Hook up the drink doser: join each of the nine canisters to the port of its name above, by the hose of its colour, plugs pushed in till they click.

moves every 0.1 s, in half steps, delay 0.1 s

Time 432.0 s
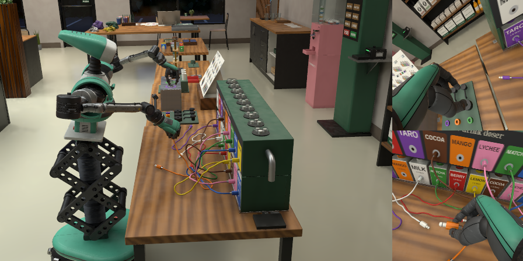C521 R475677698503588548598507481005t515531625i517556627m507545563r489543556l477542550e378622636 L463654858500600501405500469013t515473624i515433626m507456574r490460566l479461559e369631891

R563480518503564505500t505534486
R561482517503564505500
R560484519505564504500
R560486519506564505500
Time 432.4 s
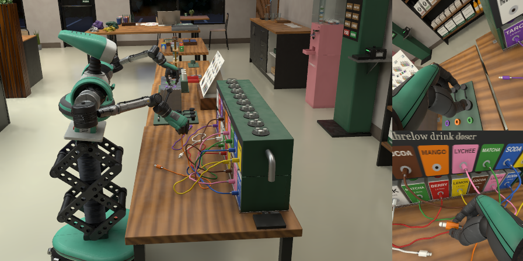C521 R488673701520587545581511442005t515531625i517556627m507545563r489543556l477542550e396635637 L463654858500600501405500469013t515473624i515433626m507456574r490460566l479461559e369631891

R562488520506564505500
R562490520505562507500
R562492520505562504500t506534485e606544572
R560494519505562504500e597528578
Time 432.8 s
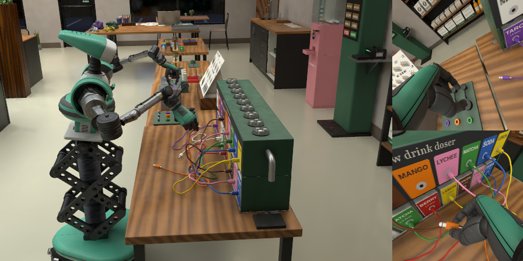C521 R501670704535586537549517414005t515531625i517556627m507545563r489543556l477542550e418647649 L463654858500600501405500469013t515473624i515433626m507456574r490460566l479461559e369631891

R558496517505562504500
R558498514506556502500
R558500512503538503500
R556500508502520501500
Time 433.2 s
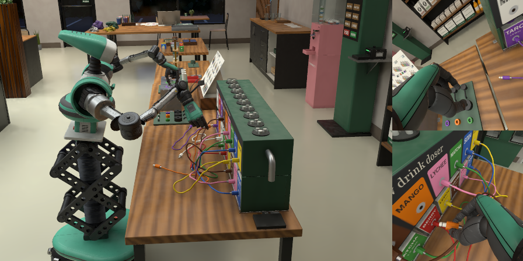C521 R514670706547585524512521403005t515531625i517556627m507545563r489543556l477542550e433650664 L464654858500600501405500469013t515473624i515433626m507456574r490460566l479461559e369631891

R537500502
hold
hold
hold
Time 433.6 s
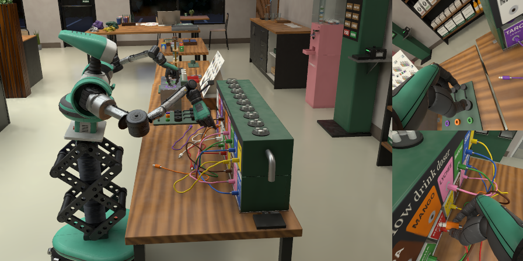C521 R520670707548585522507521402004t515531625i517556627m507545563r489543556l477542550e436650668 L464654858500600501405500469013t515473624i515433626m507456574r490460566l479461559e369631891

Rt507534486i506465482
hold
hold
hold
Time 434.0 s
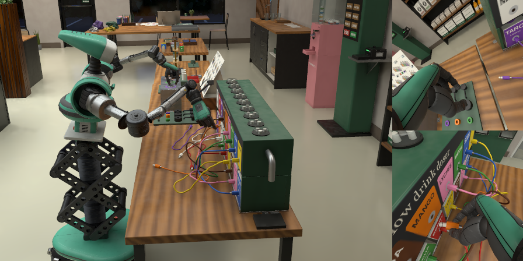C521 R520670707548585522507521402004t515532625i516557627m507545563r489543556l477542550e436650667 L463654858500600501405500469013t515473624i515433626m507456574r490460566l479461559e369631891

hold
R507498498
R515498494
R519496493t508533486i507465482
R518496494
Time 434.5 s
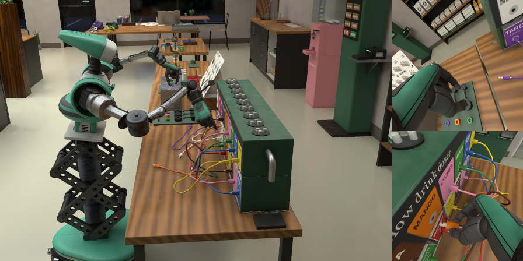C521 R522670706547585522507521402004t516532625i516557627m507545563r489543556l477542550e437650668 L463654858500600501405500469013t515473624i515433626m507456574r490460566l479461559e369631891

R511496496
hold
hold
R506500502
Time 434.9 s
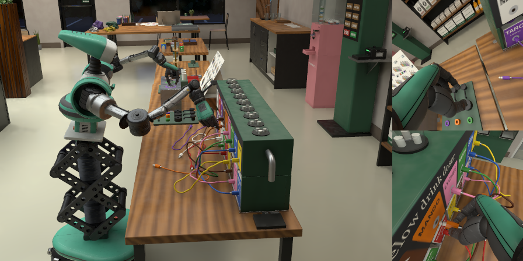C521 R524669705548585522507521402004t517532625i516557627m507545563r489543556l477542550e437649669 L463654858500600501405500469013t515473624i515433626m507456574r490460566l479461559e369631891

R512500505
R515500504
R513498503
hold
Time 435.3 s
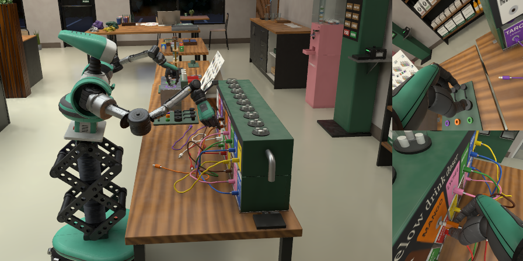C521 R526670705547585522507521402004t517531625i516557627m507545563r489543556l477542550e438649671 L463654858500600501405500469013t515473624i515433626m507456574r490460566l479461559e369631891

hold
hold
R501498506500512503500t506536483i508462479
R502496510501522506500i509461478
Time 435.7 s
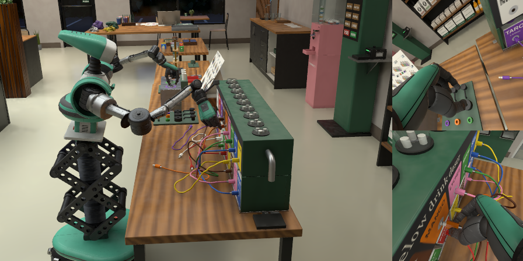C521 R526669706548586521505521402004t516532625i516557627m507545563r489543556l477542550e439649672 L463654858500600501405500469013t515473624i515433626m507456574r490460566l479461559e369631891

R505494509499520504500i509462479
R508496506500514503500t507536483
R511496506500510503500
R513496506500510503500
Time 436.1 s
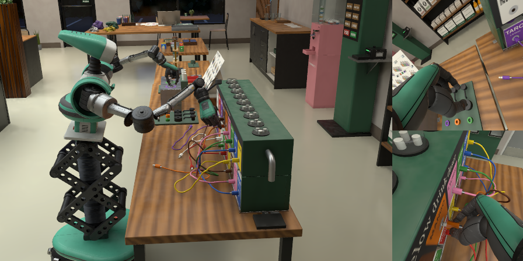C521 R527669706547587516494521402004t515532625i516557627m507545563r489543556l477542550e442648677 L463654858500600501405500469013t515473624i515433626m507456574r490460566l479461559e369631891

R514496509499512502500e514486524
R515498510499512502500
R514498509500508500500t511533484
R514498509
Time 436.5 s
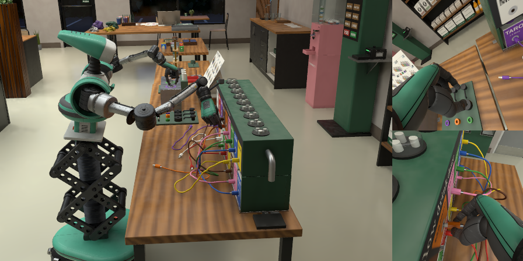C521 R528668707546588511486520403002t512535624i515559627m507545563r489543556l477542550e444646681 L463654858500600501405500469013t515473624i515433626m507456574r490460566l479461559e369631891

Rt512532485i509459478
hold
hold
R503500503500500500500t506517495i504477492
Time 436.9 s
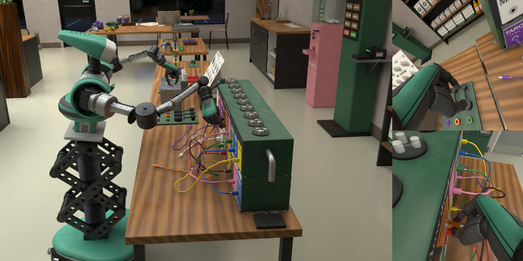C521 R529668707547588511485520403002t513535624i515559627m507545563r489543556l477542550e444646681 L463654858500600501405500469013t515473624i515433626m507456574r490460566l479461559e369631891

R500500500t499500500i500499500
R500502500499496494500t500499500i500501500
R499502502499492489500t500499500i500501500
R494504501499490486500t501498499i500501499
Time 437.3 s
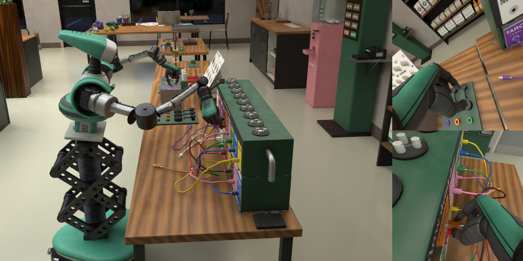C521 R529669707549586512488520403006t512533624i515562628m507545563r489543556l477542550e443647679 L464654858500600501405500469013t515473624i515433626m507456574r490460566l479461559e369631891

R487504500499490486500t501498499i500502499
R474508500500492490500t502492500i499510498m500499504r500498504l501499503
R466508500t502493501i499511497r500499503
R473504501t502496501i500508495m500499508r500498507l501498506
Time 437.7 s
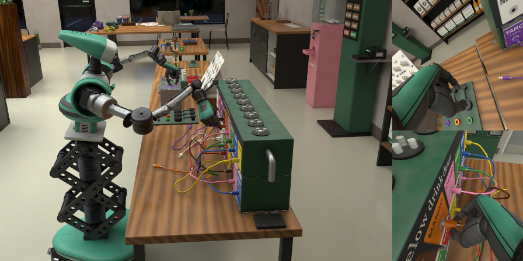C521 R524670707555582515495521402016t514526624i515569626m507544566r490542559l478540553e439650673 L463654858500600501405500469013t515473624i515433626m507456574r490460566l479461559e369631891

Rt501501500i500500498r500500504l500499503
R498502499t500503500i500495500m500500506r500500504
Rt500503500i500501501m500500504r500499504l501500504
Rt500504501i500498501
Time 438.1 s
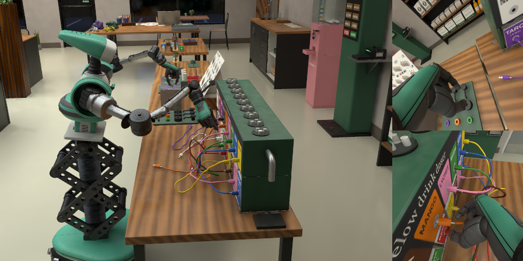C521 R523670707554583515495521402013t515528624i515568625m507543573r490541564l478539558e439651672 L464654858500600501405500469013t515473624i515433626m507456574r490460566l479461559e369631891

Ri500497500
Rt500504500i500496500
Rt500506500i500495500
Rt500506499i500496500
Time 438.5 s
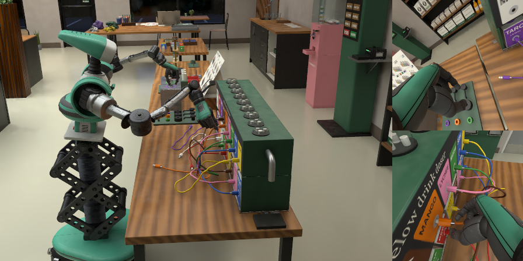C521 R523670707554583515495521402007t515533625i515565625m507543574r490540566l479539560e438651672 L463654858500600501405500469013t515473624i515433626m507456574r490460566l479461559e369631891

Rt500505500i500496500
Rt500505500i500495500
Ri500496500
Rt500505500i500495500
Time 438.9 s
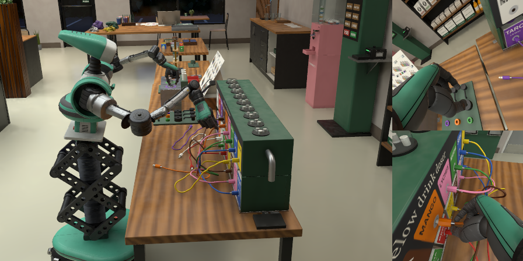C521 R523670707554583515495521402000t515539625i515560626m507543574r490540566l479539560e439651672 L463654858500600501405500469013t515473624i515433626m507456574r490460566l479461559e369631891

Rt500500499i501494500
Rt500499500i501494500
Rt500503499i500496499
Rt501513497i502489496m500500499r500500499l500500499
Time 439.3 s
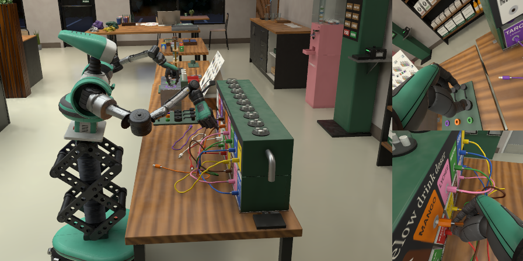C521 R523670707554583514495521402000t515538625i516558627m507543574r490540566l479539560e438651672 L463654858500600501405500469013t515473624i515433626m507456574r490460566l479461559e369631891

Rt502522492i503481491m500500497r500500497l500500497
Ri504480491l501500497
Rt503521492i504479492m500500497r500500497
Rm500500497r500500497l501501498
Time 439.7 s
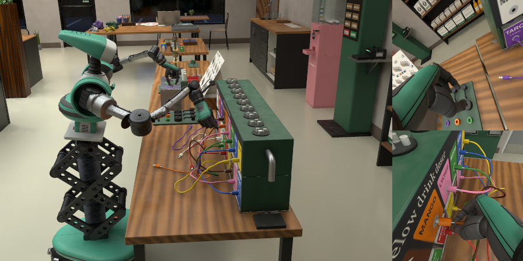C521 R523670707554583515495521402000t515542624i518558626m507543571r490540563l479539557e438651672 L463654858500600501405500469013t515473624i515433626m507456574r490460566l479461559e369631891

Rt502521491i502478491m500500497l501500498
Rt502523490i500475489m500500497r500500497l500500498
Rt502525488i501473487m500500497r500501497l500500498
R503498500m500500497l500500498
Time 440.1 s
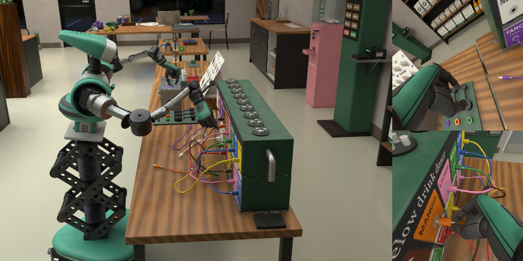C521 R523670707554583515495521402000t513543624i516558626m507544567r490540559l479540554e439651672 L464654858500600501405500469013t515473624i515433626m507456574r490460566l479461559e369631891

R504498501t504522490i504475489m500500497r500501497l500501498
R509496505m500500497l500501498
R512494510t505525488i505473487m500501498r500501498
R517494514l500501499
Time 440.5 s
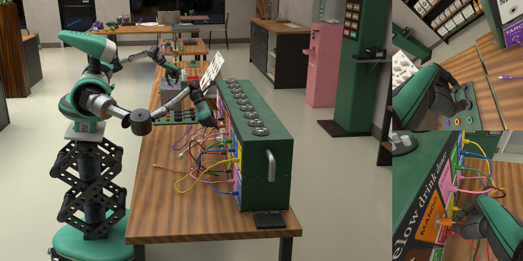C521 R524670708554583514494520402000t512545623i516559626m507544564r490541557l478541552e439650673 L463654858500600501405500469013t515473624i515433626m507456574r490460566l479461559e369631891

R523494516m500501499r500501499l500501499
R524494518r500501499
R524494518
R524498515t508519491r500501500
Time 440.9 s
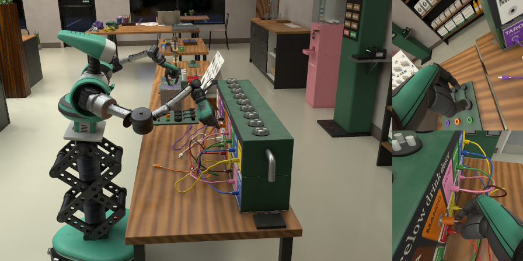C521 R525669709554583513493520402000t510549622i515562627m507545563r490542556l478542551e441650676 L463653858500600501405500469013t515473624i515433626m507456574r490460566l479461559e369631891

R527502512
R526502509
R526500506
R526496506
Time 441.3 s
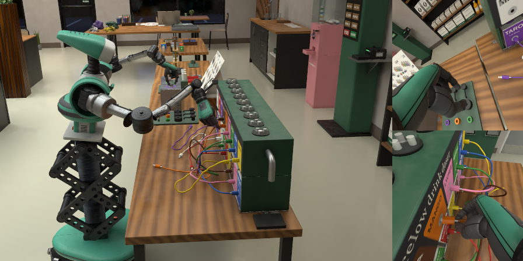C521 R526670709553584513493520402000t509549621i515562627m507545563r490543556l478542551e441650676 L462653858500600501405500469013t515473624i515433626m507456574r490460566l479461559e369631891

R525492508
R525492510
R525494513
hold
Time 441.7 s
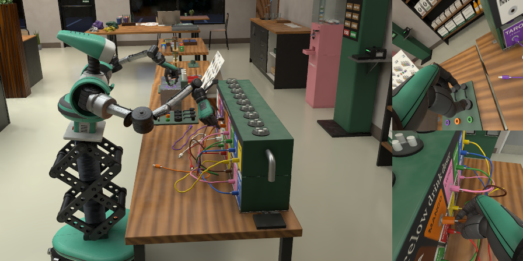C521 R526669709553584513492520402000t509549621i515563627m507545563r490543556l478542551e441650677 L462653858500600501405500469013t515473624i515433626m507456574r490460566l479461559e369631891

R527498512
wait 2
R507502504e494494485
R494504498
R496504499
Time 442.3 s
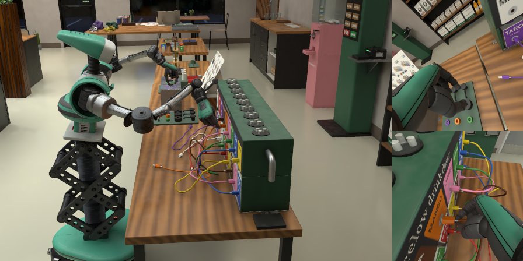C521 R525670709554583514494521402000t510549622i515561626m507545563r490543556l478542551e440649674 L463654858500600501405500469013t515473624i515433626m507456574r490460566l479461559e369631891

R502500504
R511494512
R517492517
R523492519
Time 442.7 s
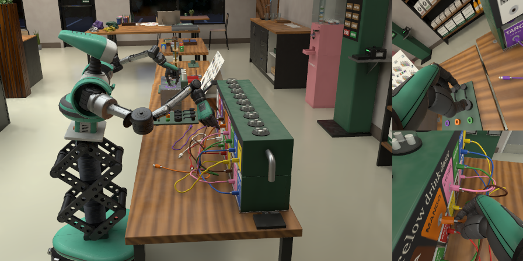C521 R525670709554583514494520402000t510549622i515561626m507545563r490543556l478542551e441649675 L463654858500600501405500469013t515473624i515433626m507456574r490460566l479461559e369631891

R525494520
R526498519
R526500516
R527500512
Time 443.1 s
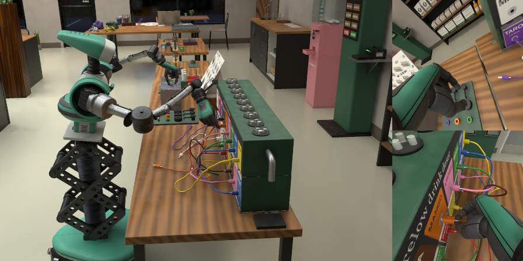C521 R526670710554583513493520402000t510549621i515562626m507545563r490543556l478542551e442649677 L462653858500600501405500469013t515473624i515433626m507456574r490460566l479461559e369631891

R521498507
R522496505
R522492505
R521492509
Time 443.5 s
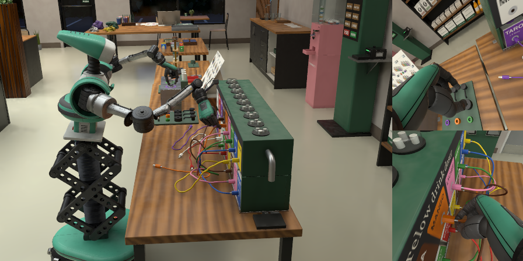C521 R526670710553584513493520402000t510549621i515562626m507545563r490543556l478542551e442649677 L462653858500600501405500469013t515473624i515433626m507456574r490460566l479461559e369631891

R521492512
hold
R521494509
hold
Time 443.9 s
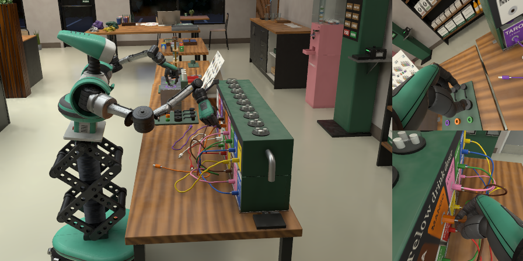C521 R526670710553584513493520402000t510549621i515562626m507545563r490543556l478542551e442649677 L463653858500600501405500469013t515473624i515433626m507456574r490460566l479461559e369631891

hold
R507498504500498497500t507515494i505472489m500500501l500500501
R497498500500500500500t506500499i503485495m500500502r499500503
R494498501t505484502i500500498m499500506r500498508l500499504
R496494502t504479502i499506499m499499507r500499506l501498505
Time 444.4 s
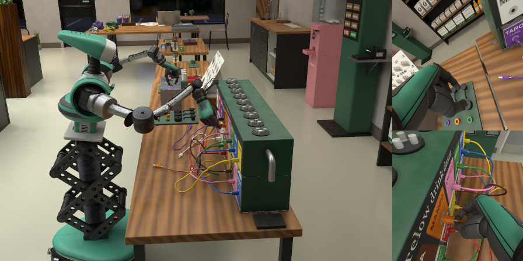C521 R526670710553584513492520402000t512545622i516561626m507545565r490542559l478542552e442649676 L464654858500600501405500469013t515473624i515433626m507456574r490460566l479461559e369631891

R494484501t503478502i499507499r500499504
R493474496500500500500t501488501i500505500m500500503r500500502
R489468494t500496501i500502500m500500502r500500502l500500502
R486464491500498500500t500501500i500501500m500500502r500500502
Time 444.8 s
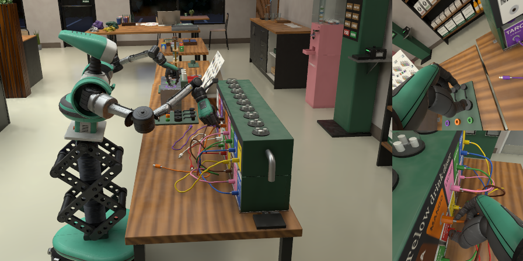C521 R525667709553584513492520402016t515526624i515568625m506544571r490541564l478540556e441648676 L463654858500600501405500469013t515473624i515433626m507456574r490460566l479461559e369631891

R474462491499486502500i500499500m500500502l500500502
R459464490497472500500t500501500m500500502r500499501
R448470491494452501500m500500502r500499501e457490430
R446474489494438501500e441488415
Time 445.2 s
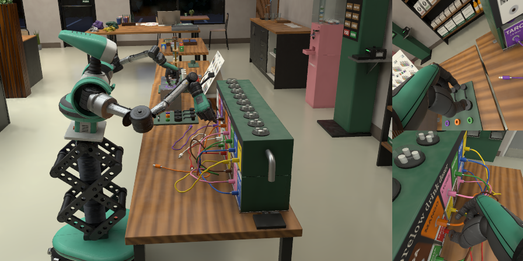C521 R519660708551584519505519402014t515527624i515568625m506544573r490541565l478540559e436647667 L464654858500600501405500469013t515473624i515433626m507456574r490460566l479461559e369631891

R445480488494430501500l501499501
R448490488494426501500
R449496489493426499500
R449502489494426498500
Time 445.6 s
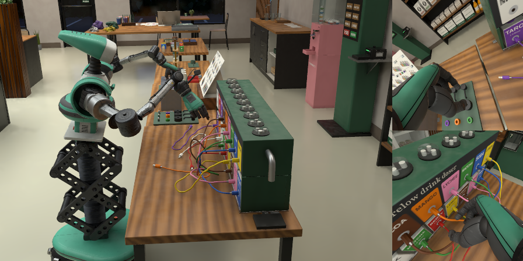C521 R506657706534586539556514419014t515527624i515567625m506544574r490540566l479539559e421644651 L463654858500600501405500469013t515473624i515433626m507456574r490460566l479461559e369631891

R449510489495426496500
R452516489495426496500
R454524490495424496500
R455530491495424496500
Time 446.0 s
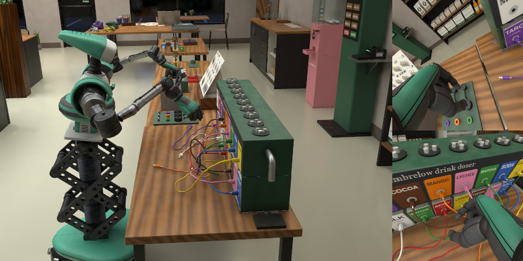C521 R496659705516586547586511451014t515527624i515567625m506544574r490540566l479539560e403638640 L463654858500600501405500469013t515473624i515433626m507456574r490460566l479461559e369631891

R455536491497426495500
R455542491499426494500
R455550489499426494500
R456554490501426493500
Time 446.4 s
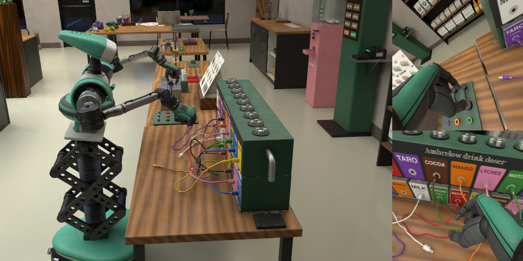C521 R485668704491587548600506507014t515527624i515567625m506544574r490540566l479539560e391630636 L463654858500600501405500469013t515473624i515433626m507456574r490460566l479461559e369631891

R456562490501426493500
R457568493502426494500
R455574494501426496500
R454578496502426494500
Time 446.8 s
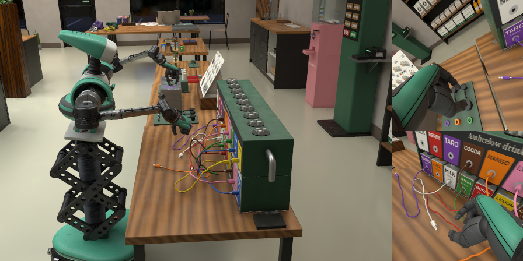C521 R476679702474587541587502550014t515527624i515567625m506544574r490540566l479539560e392632636 L463654858500600501405500469013t515473624i515433626m507456574r490460566l479461559e369631891

R453582494502426494500
R454584496502428494500
R459578497503440497500
R464566496503456497500
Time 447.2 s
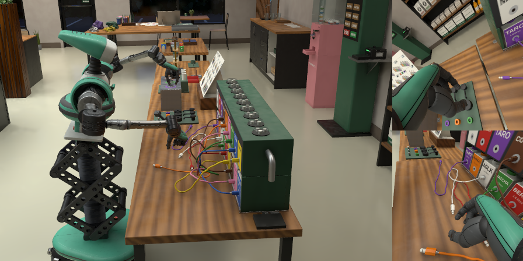C521 R465697701459588525549497587014t515527624i515567625m506544574r490540566l479539560e399641639 L463654858500600501405500469013t515473624i515433626m507456574r490460566l479461559e369631891

R477540496501476498500
hold
hold
hold
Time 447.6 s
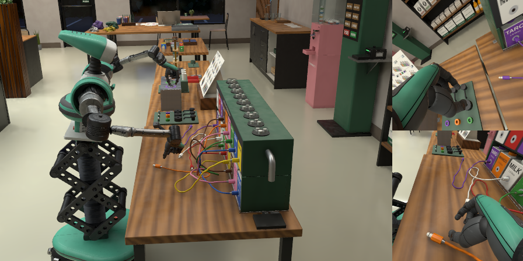C521 R462703700458588522539496592014t515527624i515567625m506544574r490540566l479539560e400643639 L463654858500600501405500469013t515473624i515433626m507456574r490460566l479461559e369631891

R479514493498502499500
R457532486498506499500
R450548485
R459552487500504500500
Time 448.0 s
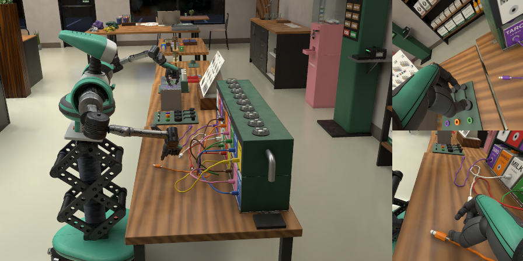C521 R457707698458588522541497591014t515527624i515567625m506544574r490540566l479539560e396639637 L464654858500600501405500469013t515473624i515433626m507456574r490460566l479461559e369631891

R477550494500502500500
R491540498
R500530500
R500520500
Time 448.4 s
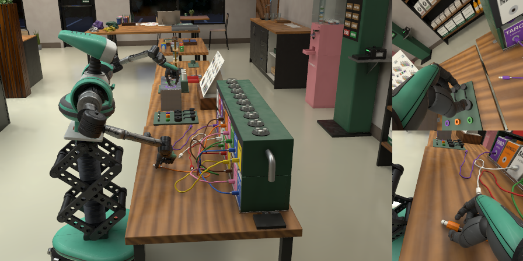C521 R453715697459588523542497591014t516527624i515567625m506544574r490540566l479539560e395640637 L463654858500600501405500469013t515473624i515433626m507456574r490460566l479461559e369631891

R497518500t498502500i500498500
Rt496503500i500496500
hold
Rt496504500i500495500
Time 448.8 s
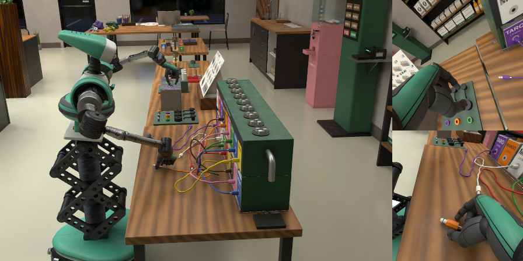C521 R454716697459589522542497591013t519527625i515566626m506544574r490540566l479539560e395640638 L463654858500600501405500469013t515473624i515433626m507456574r490460566l479461559e369631891

Ri500494500
Rt496505500
Rt496506500i500492500
Ri500491499
Rt496507499i501491499
Rt496509499i501489499
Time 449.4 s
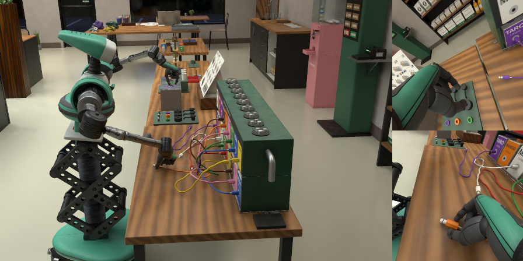C521 R454716697459589522542497591010t519528626i515562627m506544574r490540566l479539560e395640638 L463654858500600501405500469013t515473624i515433626m507456574r490460566l479461559e369631891

hold
Rt496507498i501492497
Rt498519493i504481491m500500498r500500498l500501498
Rt499529488i506470485m500500497r500500497l500500497
